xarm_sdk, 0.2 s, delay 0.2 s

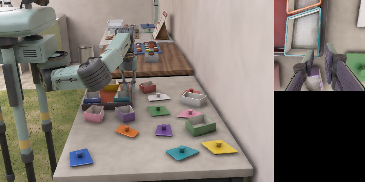R 546 74 918, 1 0 -100, 100 9 1, 20. Base. Camera 636 -1287 1409, -4 94 -35, 100 3 -4
arm.set_servo_cartesian([545.9, 74.3, 917.8, 179.7, 0.0, 95.3])
arm.set_gripper_position(142)
base.move(0.0, 0.0, 0.0)

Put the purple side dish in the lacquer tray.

arm.set_servo_cartesian([558.3, -14.2, 919.8, 179.8, -0.1, 103.2])
arm.set_gripper_position(198)
